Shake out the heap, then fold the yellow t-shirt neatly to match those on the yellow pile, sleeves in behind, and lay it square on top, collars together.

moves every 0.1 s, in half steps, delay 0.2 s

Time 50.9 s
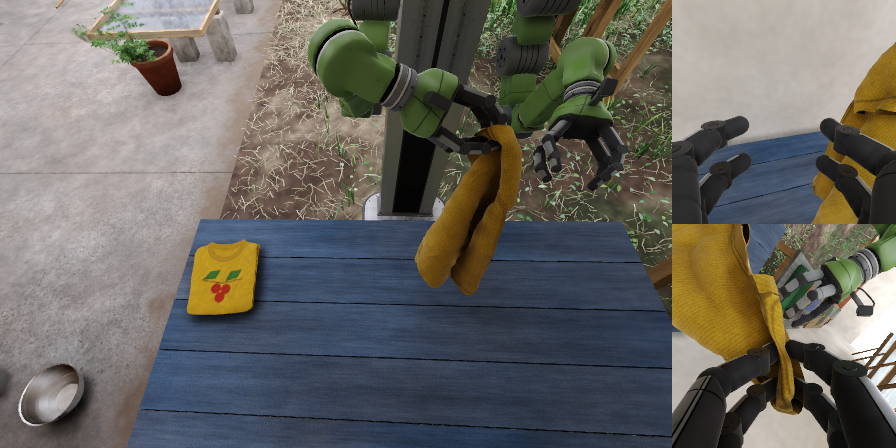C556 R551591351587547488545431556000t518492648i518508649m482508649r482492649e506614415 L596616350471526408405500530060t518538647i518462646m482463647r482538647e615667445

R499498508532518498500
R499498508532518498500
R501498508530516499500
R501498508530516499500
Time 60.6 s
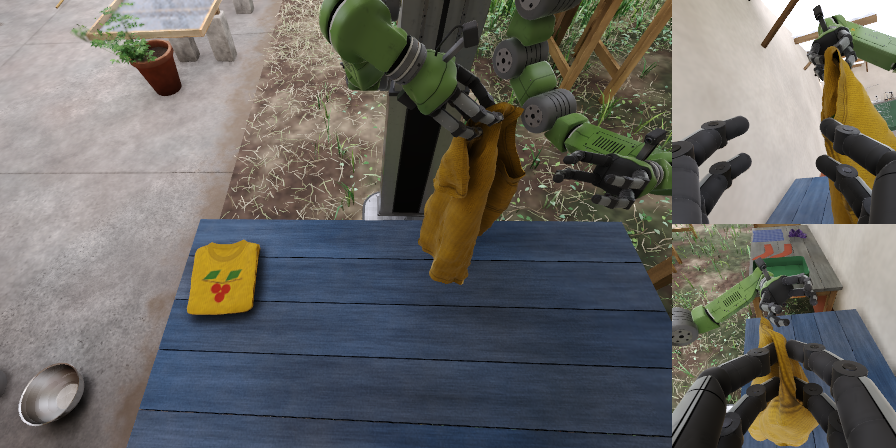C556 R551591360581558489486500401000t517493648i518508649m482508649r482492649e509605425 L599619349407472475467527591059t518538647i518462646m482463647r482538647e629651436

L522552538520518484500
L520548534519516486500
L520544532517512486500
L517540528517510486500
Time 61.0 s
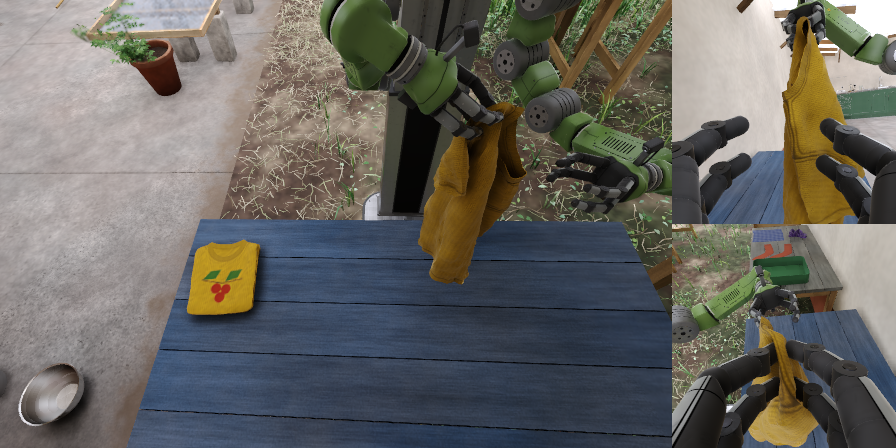C556 R551591360581558489486500401000t517493648i518508649m482508649r482492649e509605425 L604632357402486485483514598059t518538647i518462646m482463647r482538647e632651436

L517534524515508488500
L514528521511506489500
L512524519509504491500
L508520515507504493500
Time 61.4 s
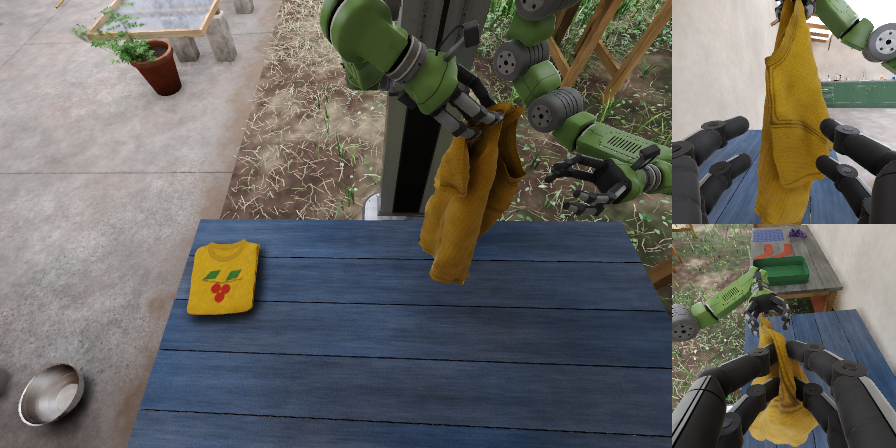C556 R551591360581558489486500401000t517493648i518508649m482508649r482492649e509605425 L608640363401497489489504599059t518538647i518462646m482463647r482538647e633651437

L505514511505502493500
L503506506504502496500
L500502504
hold
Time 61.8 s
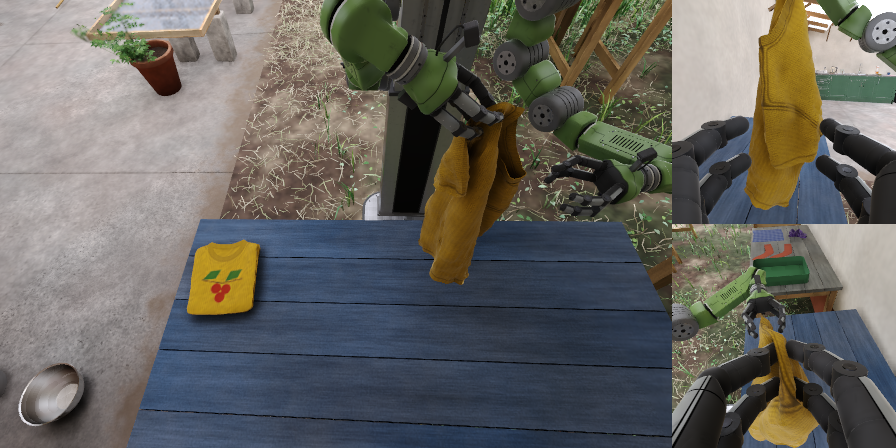C556 R551591360581558489486500401000t517493648i518508649m482508649r482492649e509605425 L609644365400502491491500600059t518538647i518462646m482463647r482538647e634651437

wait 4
L498496502
hold
hold
Le496448504
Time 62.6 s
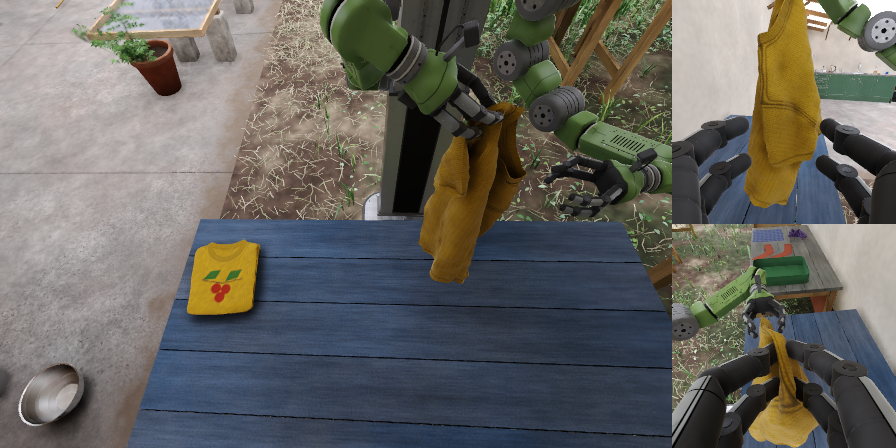C556 R551591360581558489486500401000t517493648i518508649m482508649r482492649e509605425 L609644365400502491491500600059t518538647i518462646m482463647r482538647e634651437

L498500504
L496498502t500495500i500504500m500504500r500495500
L494496501t500494499i500508499m500508499r500492499
L488496497500502500500t500499500i500501500m500501500r500499500
L481496494500506500500t500497500i500504500m500504500r500496500
L477494490500506500500t500500501i500500501m500499500r500501500
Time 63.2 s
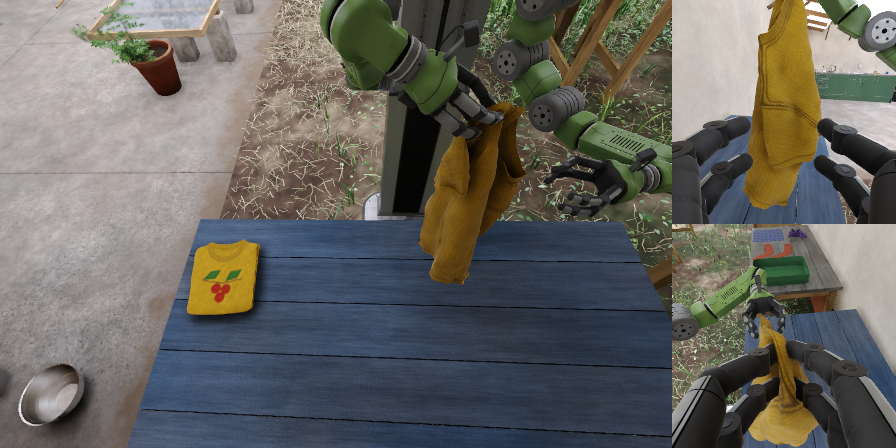C556 R551591360581558489486500401000t517493648i518508649m482508649r482492649e509605425 L608644364400502491491500600050t518533646i518467646m482467646r482533646e633651437

L472492487500506500500t500499500
L468490487500508500500
L468490487500508500500
L470490487500508500500
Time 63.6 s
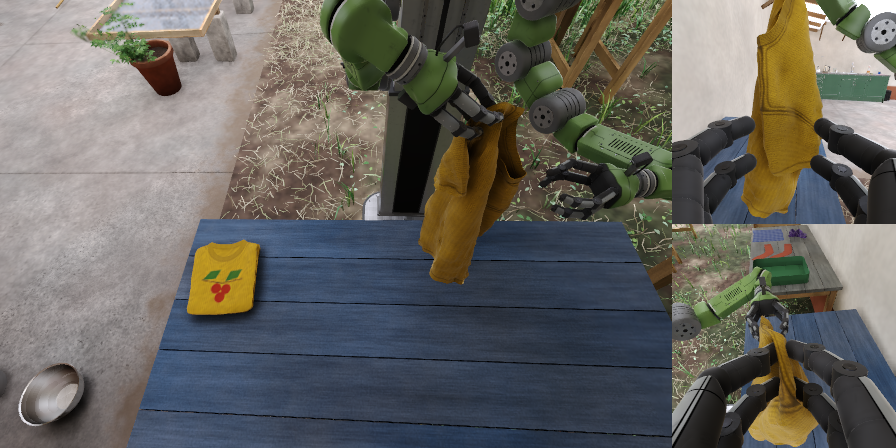C556 R551591360581558489486500401000t517493648i518508649m482508649r482492649e509605425 L603643362400502497497500600050t518533647i518467647m482467646r482533646e632650433

L470492487498508500500
L468492485498508500500
L468490485500508500500
L470490487500508500500
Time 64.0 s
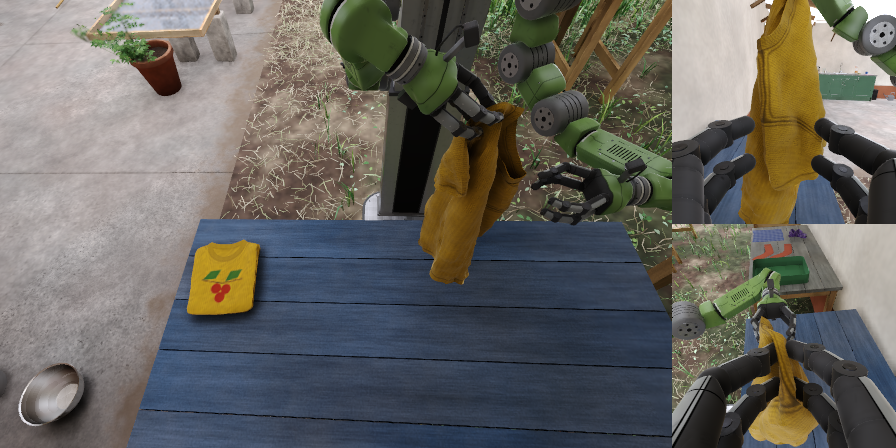C556 R551591360581558489486500401000t517493648i518508649m482508649r482492649e509606425 L596641358400502503503500600050t518533647i518467647m482467646r482533646e631647427

L470490487500506500500
L469492491500506500500
L468494498500508498500
L466496504500508500500
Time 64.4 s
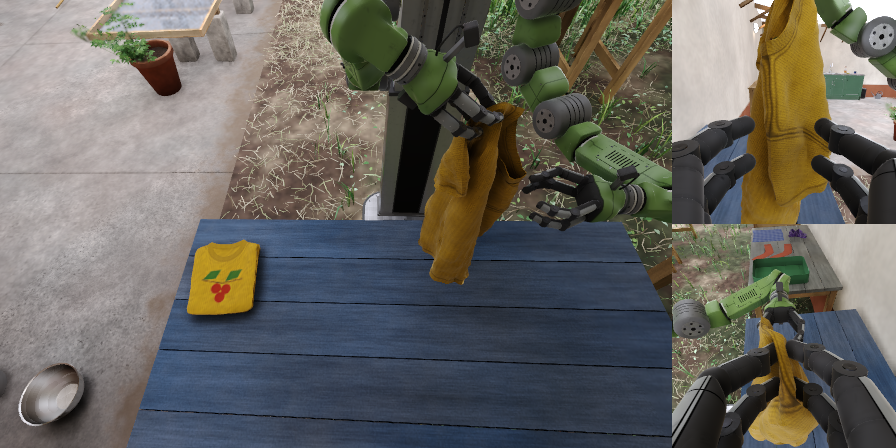C556 R551591360581558489486500401000t517493648i518508649m482508649r482492649e509606425 L589639355400501509509500600050t518533647i518467647m482467646r482533646e629645422

L464496506500508500500
L464496506500508500500
L466494504500508500500
L466496504500508500500
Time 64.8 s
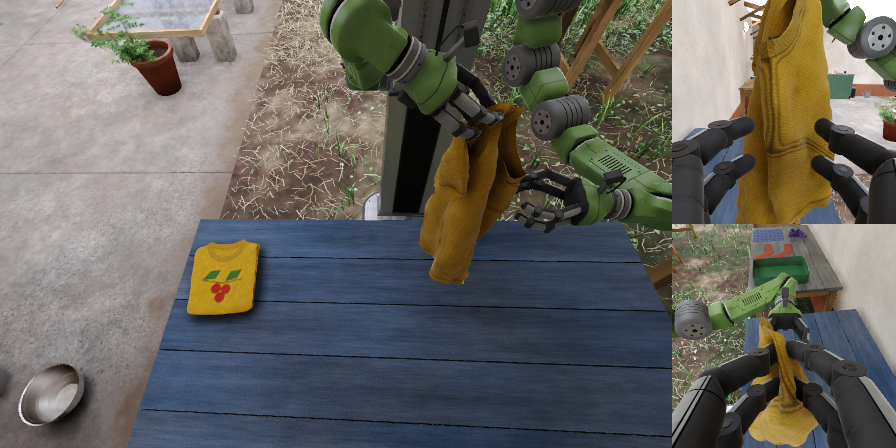C556 R551591360581558489486500401000t517493648i518508649m482508649r482492649e509605425 L582638355401502516516500599050t518533647i518467647m482467646r482533646e626644420

L470496503500508500500
L476496505500506500500
L482496504498504500500
L488498503498504500500
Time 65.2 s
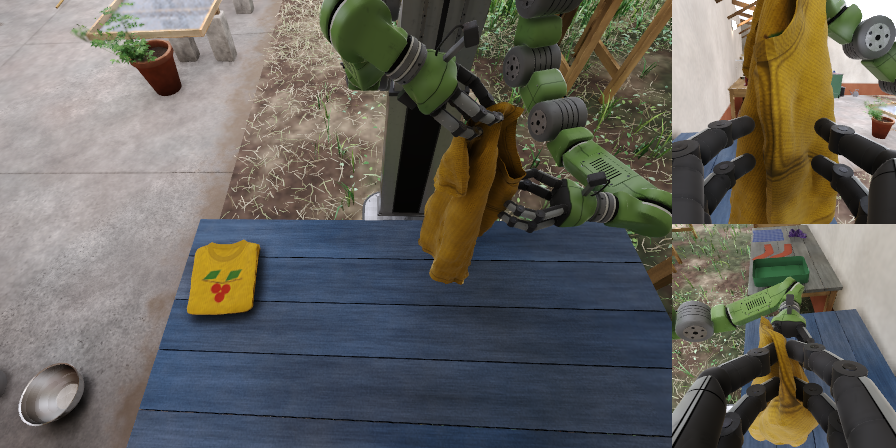C556 R551591360581558489486500401000t517493648i518508649m482508649r482492649e509605425 L575638355402501522522500598050t518533647i518467647m482467646r482533646e623643418

L494498503500502500500
hold
hold
hold
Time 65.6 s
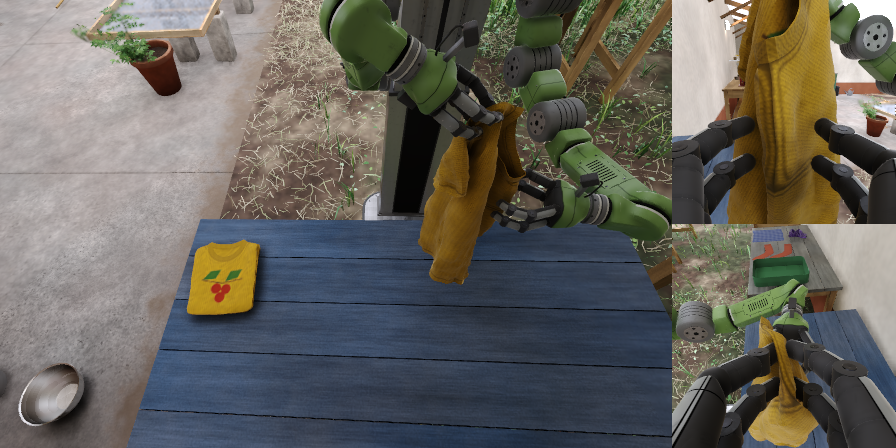C556 R551591360581558489486500401000t517493648i518508649m482508649r482492649e509606425 L573638356403501524524500597050t518533647i518467647m482467646r482533646e623643417

hold
Li500501500
Lt500495500i500506500m500505500r500495500
hold
Lt500495500i500506500
Lt500495500i500506500m500505500r500495500
Lt500495500i500506500m500505500r500495500
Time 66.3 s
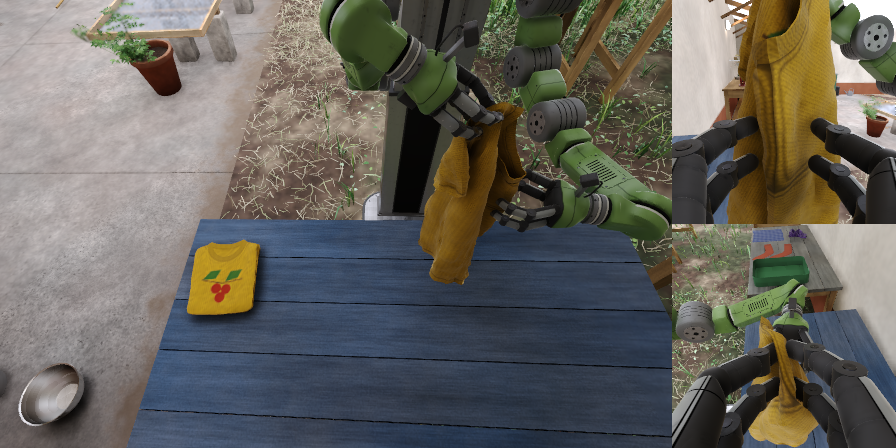C556 R551591360581558489486500401000t517493648i518508649m482508649r482492649e509605425 L573638356403501524524500597040t518529647i518472647m482471646r482529646e623643417

Lt500495500i500506500
Lt500495500i500506500m500505500r500496500
Lt500495500i500506500m500504500r500496500
Lt500495500i500506500m500504500r500496500
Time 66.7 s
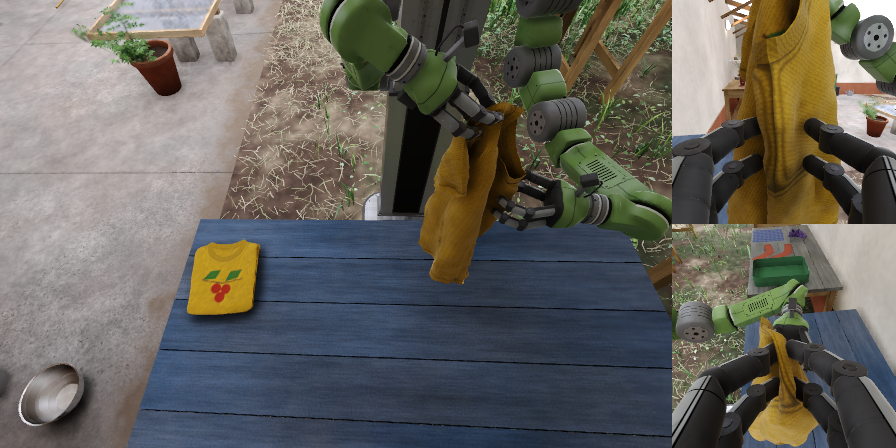C556 R551591360581558489486500401000t517493648i518508649m482508649r482492649e509605425 L573638356403501524524500597028t518523647i518479647m482476646r482525646e623643417

Lt500495500i500506500m500504500r500496500
Lt500495500i500506499m500504500r500496500
Lt500495500i500506499m500504500r500496500
Lt500495500i500506500m500504500r500496500
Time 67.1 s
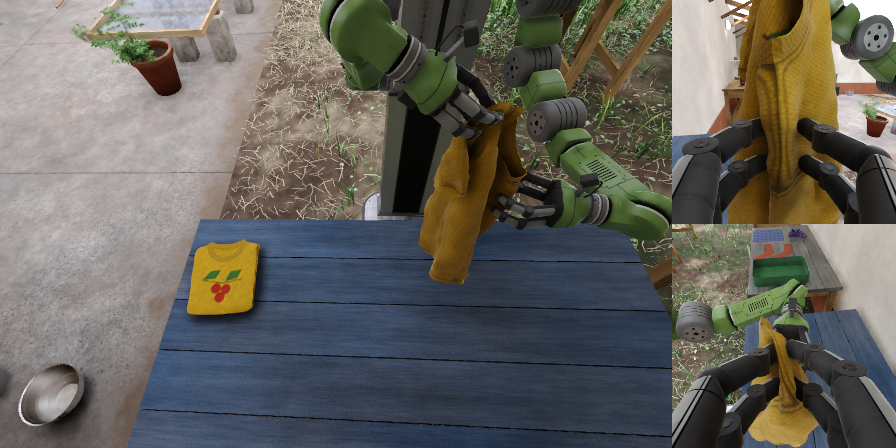C556 R551591360581558489486500401000t517493648i518508649m482508649r482492649e509605425 L573638356403501524524500597015t518516647i518486647m482480646r482520646e623643417

Lt500495500m500504500r500496500
Lt500495500i500504500m500504500r500496500
Lt500495500i500505500m500504500r500496500
Lt500495500i500505500m500504500r500496500
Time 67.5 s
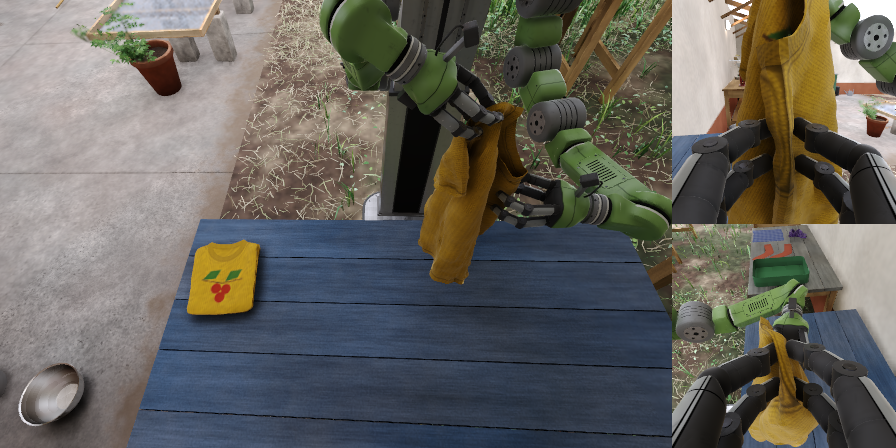C556 R551591360581558489486500401000t517493648i518508649m482508649r482492649e509605425 L573638356403501524524500597003t518510647i518491647m482485646r482516646e623643417

Lt500495500i500506500m500504500r500496500
Lt500494499i500507499m500505500r500496500
Li500505499m500505500r500496500
Lt500497498i500503498m500505500r500495500
